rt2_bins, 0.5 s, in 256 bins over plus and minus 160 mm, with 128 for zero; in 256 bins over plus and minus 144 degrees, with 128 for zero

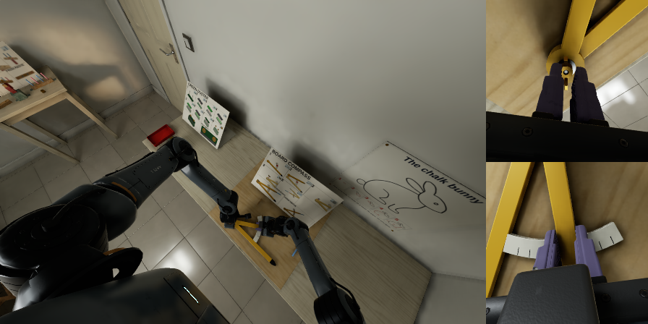R 333 21 34, -19 38 -91, 89 45 0, 21. L 263 156 60, 0 0 -100, -86 -51 0, 14. Base. Camera 210 39 1011, 36 28 -89, 61 -79 0

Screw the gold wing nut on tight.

0 128 128 128 128 128 128 251 128 128 131 128 128 185 217 128 128 128
